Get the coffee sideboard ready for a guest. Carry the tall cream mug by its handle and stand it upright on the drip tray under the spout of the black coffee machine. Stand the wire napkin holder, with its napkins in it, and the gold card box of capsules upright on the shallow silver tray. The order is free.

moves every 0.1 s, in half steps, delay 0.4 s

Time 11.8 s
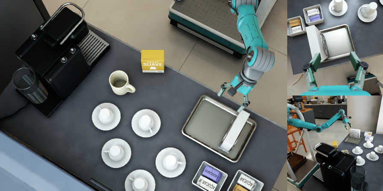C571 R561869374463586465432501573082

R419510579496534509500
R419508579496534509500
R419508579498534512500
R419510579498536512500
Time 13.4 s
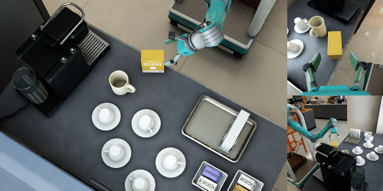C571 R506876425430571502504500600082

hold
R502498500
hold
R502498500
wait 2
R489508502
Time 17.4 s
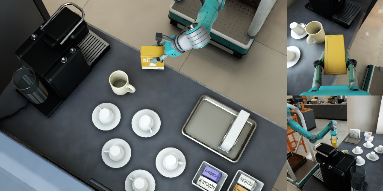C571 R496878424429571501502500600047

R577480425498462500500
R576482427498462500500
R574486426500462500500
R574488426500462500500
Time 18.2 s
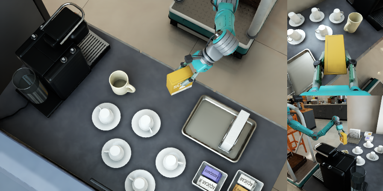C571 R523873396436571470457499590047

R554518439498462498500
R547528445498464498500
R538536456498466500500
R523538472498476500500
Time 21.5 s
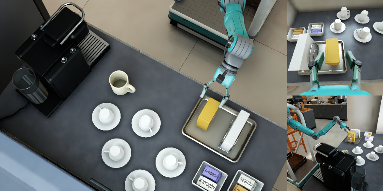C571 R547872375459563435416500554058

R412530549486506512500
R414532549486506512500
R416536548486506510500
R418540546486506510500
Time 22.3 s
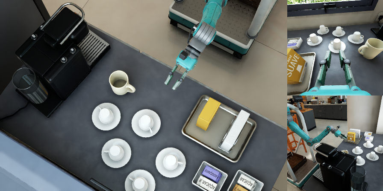C571 R507880395443536426421500561024

R455532526493504507500
R468522519
R479514513498502502500
R486508510498502502500
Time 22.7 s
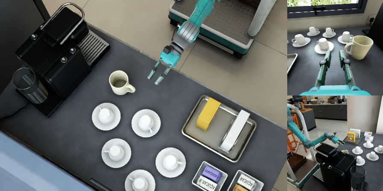C571 R490890404439525425422500563024

R495502505
hold
hold
hold
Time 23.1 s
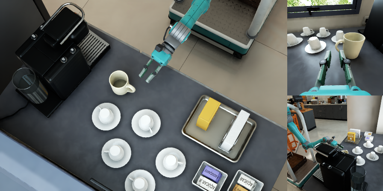C571 R484895407437522425423500564024

hold
R502496500
hold
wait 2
R490500488
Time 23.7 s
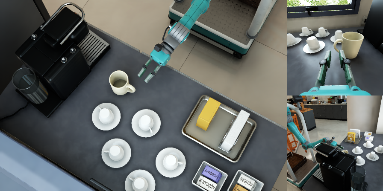C571 R483895408437521425424500564024

R478504474
R468508464
R465510459
R470508464
R476504473
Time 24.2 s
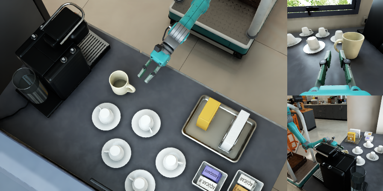C571 R482896405437521425424500564024

R481502482
R488502488
R495498495
hold
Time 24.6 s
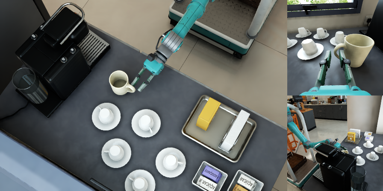C571 R475898397437521425424500564024

hold
R500498502500500500476
hold
hold
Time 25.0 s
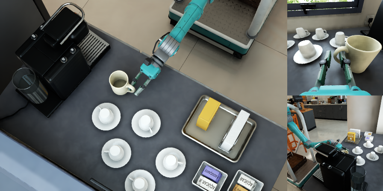C571 R473899394437521425424500564024

hold
hold
hold
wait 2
R502494502500500502500
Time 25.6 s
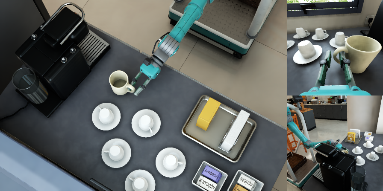C571 R472899394437521425424500564013

R502478502
R502460502502500502500
R502448502
R502448500501498504500
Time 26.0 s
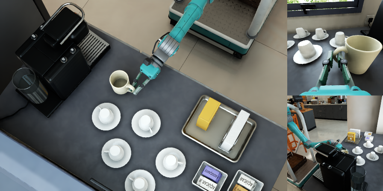C571 R472899394437521425423500564011

R500454500
R500468502502500502500
hold
R502492502
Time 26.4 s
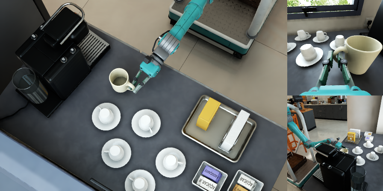C571 R473892394437521425423499564011

hold
hold
hold
hold
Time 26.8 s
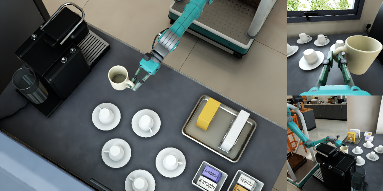C571 R473886394437521425423498564011

R488492520500506502500
R474490542502512502500
R458488563502516502500
R448486576500522502500
R440488585500524502500
R438494586500524502500
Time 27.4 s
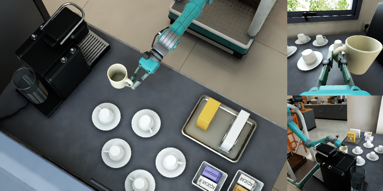C571 R471886397435521427425498566011

R437498588500524502500
R439502587500522502500
R438510584502516502500
R433514575502510500500
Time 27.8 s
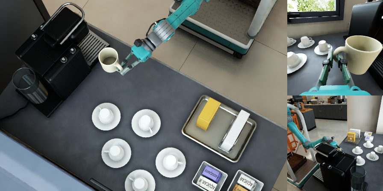C571 R457884416423521440438498578011

R427510554500506500500
R423502531
R436496517
R455496510
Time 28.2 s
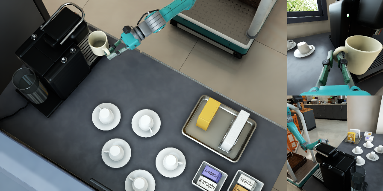C571 R445887432417521449447497585011

R476502508
R489506504500500500513
R498502502
R500498502
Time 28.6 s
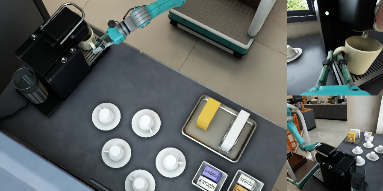C571 R429888438416521450449498586011

hold
hold
hold
hold
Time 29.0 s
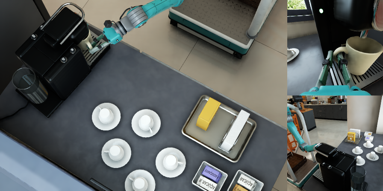C571 R428889439416521450449498586018

hold
R522494514
R546488527
R568482541
R580478549500500500540
R588476553500500500540
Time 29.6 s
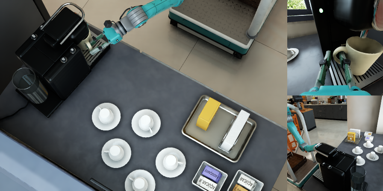C571 R429889440416521450449498586024

R586476552500500500540
R571480544500500500540
R551484532500502500540
R527490517500502500540
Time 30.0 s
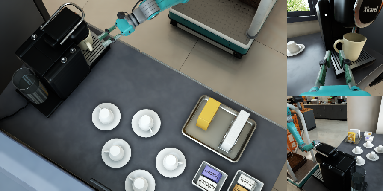C571 R446885449416521450449498586024

R509496506500500500535
hold
hold
hold
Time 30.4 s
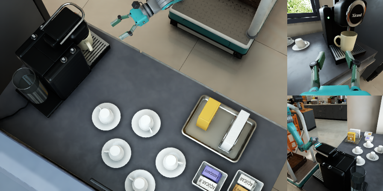C571 R457882456416521451449498586064

hold
R502496502
hold
hold
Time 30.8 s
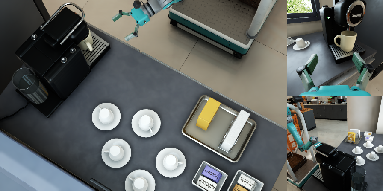C571 R457882456416521450449498586096

hold
hold
hold
hold
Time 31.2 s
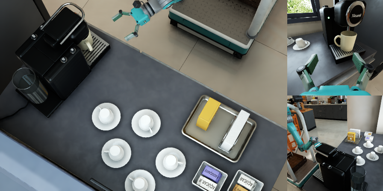C571 R457882456416521450449498586096

hold
hold
hold
hold
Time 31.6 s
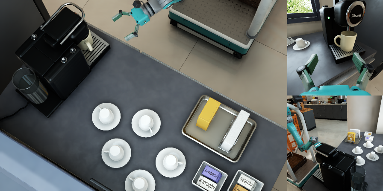C571 R457882456416521450449498586096

done
